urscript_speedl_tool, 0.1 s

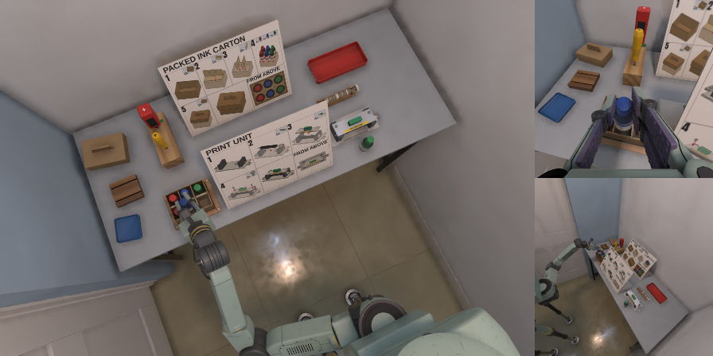R -256 1098 172, -47 58 67, 81 -1 58, 23. Base. Camera 1295, 0 97 22, 100 0 0

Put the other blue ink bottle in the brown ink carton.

speedl(in_tool([-0.047, 0.004, 0.033, 0.00, 0.00, 0.00]), a=5)
rq_move(255)
set_base([0.000, 0.000, 0.00])
